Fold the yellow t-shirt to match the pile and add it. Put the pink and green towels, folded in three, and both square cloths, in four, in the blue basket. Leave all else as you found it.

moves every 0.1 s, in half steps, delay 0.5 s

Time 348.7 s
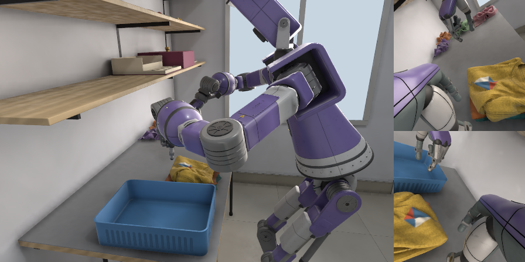C518 R489585531497600498412496452024t515520624i515575625m506543574r490540566e562542598 L472588472499600504515504401025t515481624i515426626m506456574r490460566e511546384

B508500500
B508501500
B508501501
B507500501
B506500500
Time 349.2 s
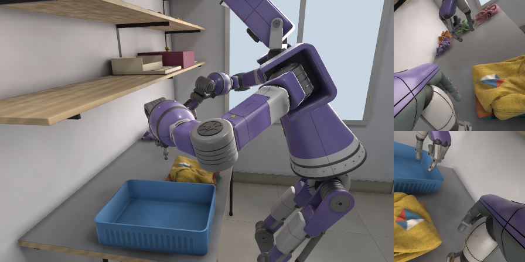C518 R483585531497600498412496452024t515520624i515575625m506543574r490540566e557542599 L466588473499600504515504401025t515481624i515426626m506456574r490460566e506546385

B505500500
B504500500
B503500500
hold
B501500500
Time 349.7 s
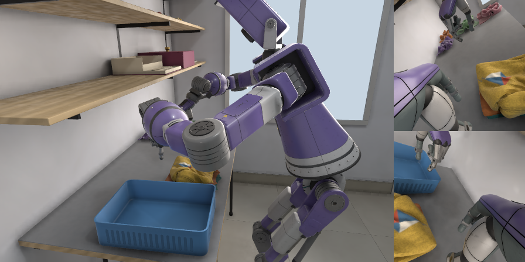C518 R479585532497600498412497452024t515520624i515575625m506543574r490540566e553542600 L462588473500600504515504401025t515481624i515426626m506456574r490460566e502546385

hold
hold
hold
hold
hold
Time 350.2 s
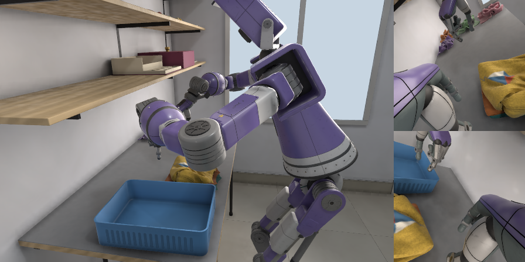C518 R478585532497600498412496452024t515520624i515575625m506543574r490540566e552542600 L461588474499600503515504401025t515481624i515426626m506456574r490460566e501546385

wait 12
R517510489500488500500i500499500 L519508500500504500500
R534520476500474500500t500503500i500497500 L542516500498508499500i500501500
R546528466503468499500t501510499i501491499m500500498r500501498 L559524500498510499500
R551528463503468499500t500501500i500499500m500501500r500501500 L564524499500510500500t500499500
R557534459501468498500t501505499i501495499m500500499r500500499 L570528500500512500500
R560536456501468498500t500497501i500502501m500500501r500499501 L576528502498512499500
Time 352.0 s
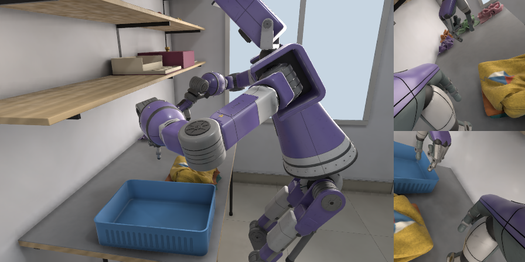C518 R479585531497600498414496450024t515520624i515575625m506543574r490540566e552542600 L462589474499600504514504401025t515481624i515426626m506456574r490460566e501546385

R563536455500470500500 L578530500498510499500
R563536455500470500500i499503501r500500501 L577530500498510499500i500501500
R560538458501468498500i499500500 L574532501498510499500
R555538460501468498500t500502500i500499500 L570532502498510499500t500499500i500502500
R548538462501470498500t500501500 L561532501500510500500i500501500
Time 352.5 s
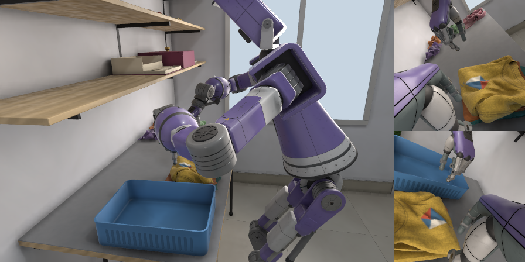C518 R493594521499600499432498426016t515525624i516569625m506543573r490540565e554545600 L480596474500600502504502400024t515480624i515426626m506456574r490460566e507549380

R541536468501470498500t500501500i500499500 L551530499500510500500i500501500e510508495
R532536475503468499500i500498500e484512490 L540530500498512499500e504508499
R523536483500470500500 L527530501498510499500
R513534488500482500500 L516532502498506499500
R508536490 L511532500
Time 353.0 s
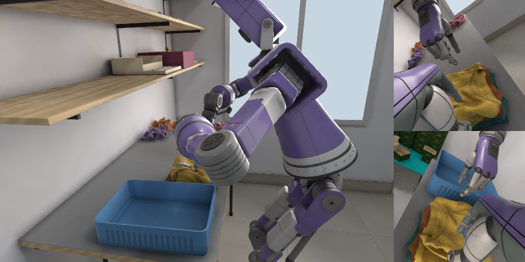C518 R508604510499600499456499410018t515524625i515571626m506543574r490540566e554552597 L499604474500600501495501400022t515479624i515428626m506456574r490460566e512552378

R504534495 L506530500
R503534497 L506532500
R503528497 L504528499
R503522497 L503520499
R503514499 L502512501
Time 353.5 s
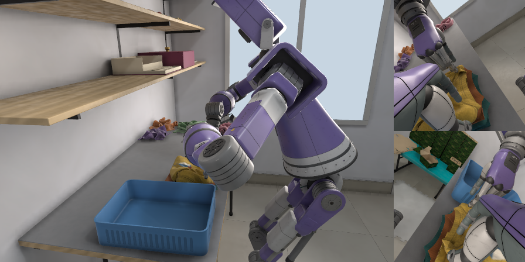C518 R514613505500600500475500403017t515524625i515569626m506543574r490540566e552555595 L506612474500600500488500401022t515479624i515428626m506456574r490460566e513555378

R500506500
hold
hold
R500502500 L498506499
R500504500t500503500i500497500 L497510501502500501500t500497500i499503500
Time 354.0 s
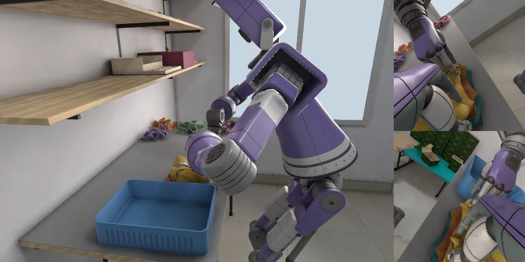C518 R515620505500600500474500403017t515524625i515569626m506543574r490540566e553559593 L507618474500600500488500401022t515479624i515428626m506456574r490460566e515558379

Rt500506499i500494499r500500499 L499508502i500504499
Rt500513497i501487497m500500497r500500497 L500504500t501491498i501510498m500500498r500500498
Rt501517495i502484495 Lt500499500i500503500m501500500r500501500
Rt501511497i502490497m500500497r500500497 Lt500494499i500506499m500500499r500500499
Rt501506499i501495499m500500497r500500497 Lt499502501i499498501m500500501r500500501
Rt501505499i501494499m500500497 Lt500499500i500501500
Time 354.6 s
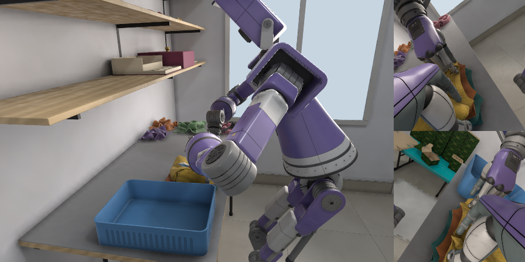C518 R515621505500600500474500403015t515525625i515568626m506543574r490540566e553559593 L507620474500600501488500401020t515478624i515429626m506457574r490460566e515558379

Rm500500497r500500497 Lt501494499i501507499m500500499r500500499
Rt500503499i500497499m500500497r500500497 Lt500498500i500502500m500500501r500500501
Rt500502500i500498500m500500497 Lt500494499i500506499m500500499r500500499
Rt500501500i500499500m500500497r500501498 Lt499503501i499497501m500500501r500500501
Rt500500501i499500500 Lt500497499i500504499r500500499
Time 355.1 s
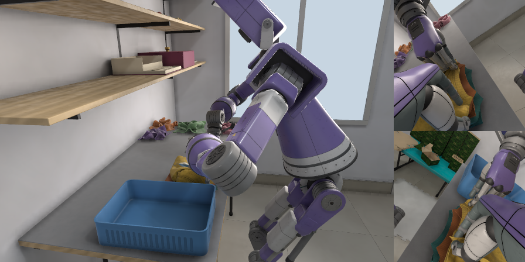C518 R515621505500600500474500403000t516539622i517555623m506543570r490540561e553559593 L507620474500600501488500401012t515473624i515434625m506457573r490460565e515558379

Rt499499501i499501501m500501499r500502499 Lt500501501i500498501r500500501
R500502500t500501500i500499500m500501501r500501501 Lt500497499i500503499r499500500
Rt500507498i501493498 Lt500501501i500499501r500500501
Rt501510496i502490496m500501500r499500500 L500502500t500499500i500501500
Rt500508497i501492497m500500498 Lt501494499i501506499m500500499r500500499
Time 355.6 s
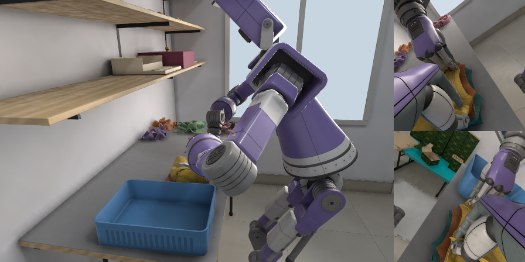C518 R515621505500600500474500403000t516538623i516555624m507543565r490541557e553559593 L507620474500600500488500401006t515469623i516439625m506457574r490460565e515558379

Rt500507498i501493498r500501498 Lt500500501i499500500m500500501r500500501
Rt500506498i501494498m500500498 Lt500495499i500505499m500500499r500500499
Rt500508497i501492497 Lt499501501i499499501m500500501r500500501
Rt501512496i502489496 Lt500499500
Rt501513496i502488495 Lt501494498i501505498m500500499r500500499
Lt500499500i500501500m500499500r501500500
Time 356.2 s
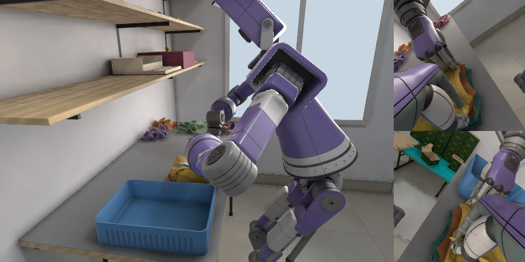C518 R515621505500600500474500403000t516539623i516554624m507545564r489542558e553559593 L507620474500600500488500401001t516466623i516442625m506457573r490460565e515559379

Ri502487495 Lt500495499i501506499m500500499r500500499
Rt501513495 Lt500492497i501509497m500500497r500500497
Lt501486495i502515494
Rt501514495 Lt501488496i502512495m500500497r500500497
R498498499 L500498500m500500497r500500497
R496490501 L497490501m500500497
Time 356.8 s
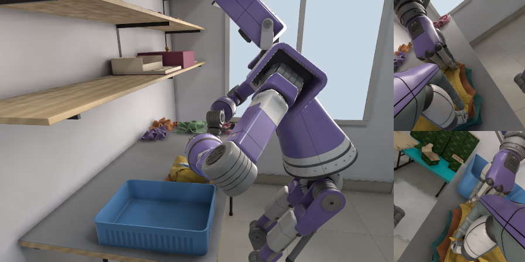C518 R515621505500600500474500403000t516539623i516554624m507545563r490543556e553559593 L507620474500600500488500401000t516462623i516444625m506456574r490460566e515559379

R495480502 L493478502t501488496m500500497r500500497
R492474504 L490474503m500500497r500499497
R492472506 L490472503i502512495m500500497
R492472506 L492472504m500500497r500499498
R492474504 L493474502t500503502i499497502m500500508r500501508
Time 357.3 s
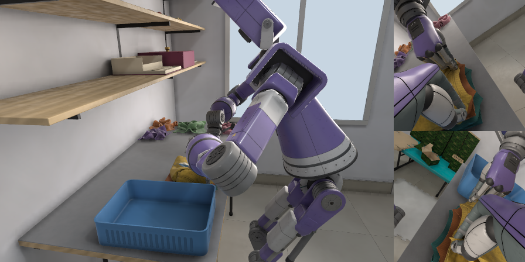C518 R515620505500600500474500403000t516539623i516554624m507545563r490543556e552559593 L507620474500600500488500401000t515459623i517449624m506456569r490460561e515558379

R492474504 L492474504t500500502i500500502
R492476504 L490476503t500499501i500502501
R496484501 L495484502t501497499i501504499
R498494499 Lt501489496i502512496m500500499r500500499
Lt502485495i503514495m500500497r500500497
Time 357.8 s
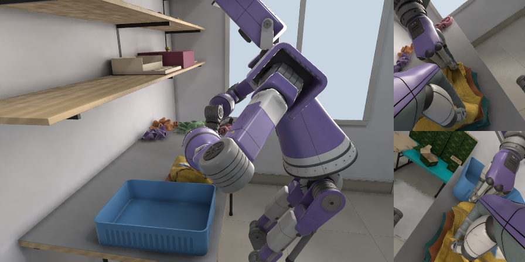C518 R513613506500600500474500403000t516539623i516555624m507545563r490543556e551555594 L504613475500600500488500401000t515458623i517448624m506456565r490459558e513556379

Lt501495500i500501500
R500500500 L500500500t500497499i499499500m500500498r500499498
Lt500497499m500500501r500499500
Lt500495498i500504499m500500501
Lt501494498i501506498
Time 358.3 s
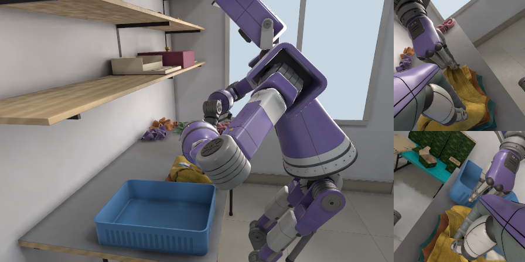C518 R511609506500600500474500403000t516539623i516555624m507545563r490543556e550554595 L503609475500600501488500401000t514460625i517450625m506456573r490460565e512555379

L502502501t501497499i501503499
L503504503t501501500i500499500m500500502r500501502
L503506503t501509500i499491500m500500503r500501503
L503506503t500504500i499496500
L503506503t500507500i499493500
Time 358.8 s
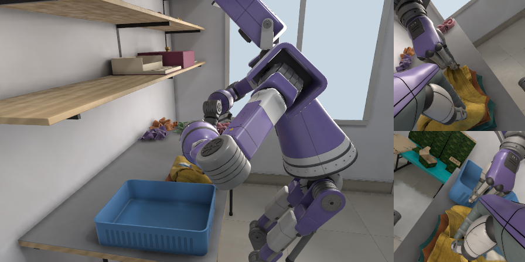C518 R511609506500600500474500403000t516539623i516555624m507545563r490543556e550554595 L503609475500600500488500401000t514459624i517448626m506456572r490459563e512555379

L504506506t500502500i499498500
L503506503t500507500i499493500
L503508503498500499500t501502500i500498500
L504510501t501506500i500494500
L504510501t501501500i500499500
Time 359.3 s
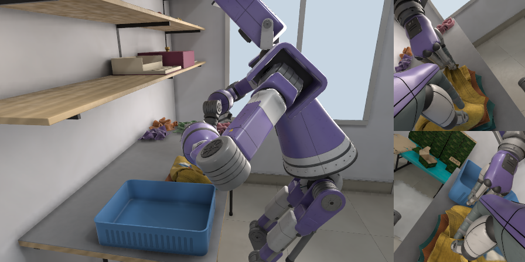C518 R511609506500600500474500403000t516539623i516555624m507545563r490543556e550554595 L504610476500600500488500401000t515464625i516442626m506456574r490460566e512556380

L502512501t500507500i499493500
L502514501t500502500i500498500
L504516499t500507500i500493500
L504518499t500501500i500499500
L502518501t500506500i500494500
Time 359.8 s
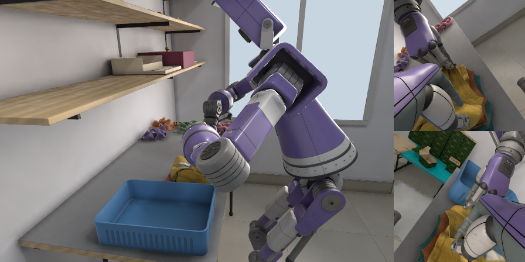C518 R511609506500600500474500403000t516539623i516555624m507545563r490543556e550554595 L505612477500600500488500401010t515471625i516435626m506456575r490460566e512557381

L502518501t500508500i500493500
L502520501
L502520501
L502518501
L503516499
